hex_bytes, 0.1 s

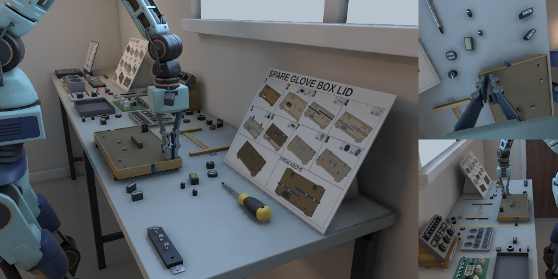R -110 367 949, 0 100 0, -91 0 -40, 7. Base. Camera 422, 0 33 94, 100 1 0

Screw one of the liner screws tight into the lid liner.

800800800800800883FFF800800800
